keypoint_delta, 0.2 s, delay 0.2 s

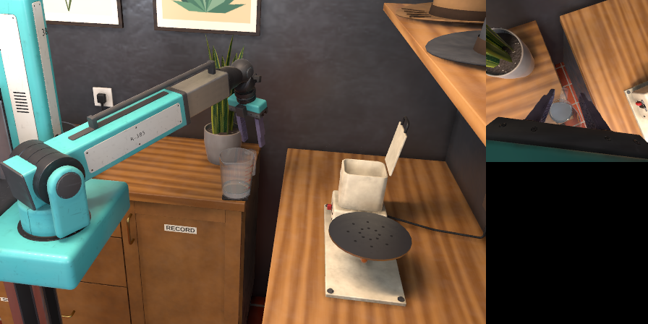R 53 668 1497, 17 96 20, 79 -1 -62, 62. Camera 848, 1 45 89, 100 -3 0

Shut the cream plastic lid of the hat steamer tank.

R530413474525510475532483490
